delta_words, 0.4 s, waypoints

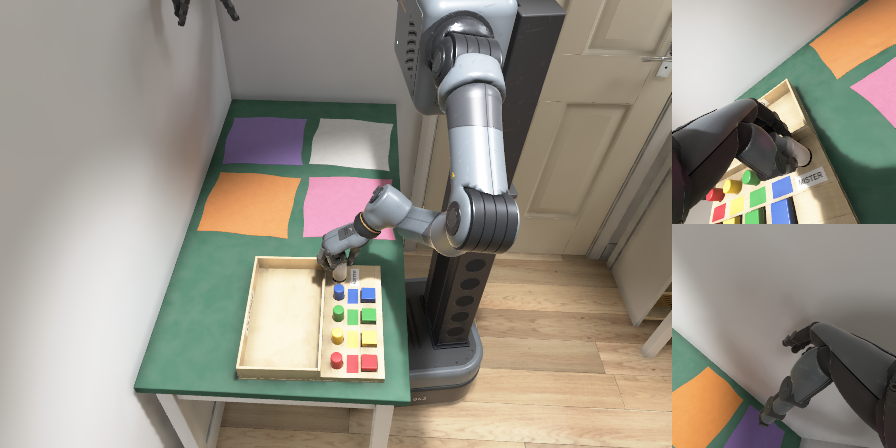R -288 524 1154, 0 100 0, -100 0 -10, 96, tips 17 -13 122, 29 106 123, 6 107 125, -18 107 121. L 9 968 807, 1 100 -1, 100 -1 10, 27, tips 16 -24 123, 25 -68 125, 6 -66 125, -14 -43 56. Base. Camera 1051, 0 72 69, 100 0 0

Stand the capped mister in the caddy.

R right 0 L down 7 away 1 close 15t501492499i499506499m500503498r500500500 B500500500
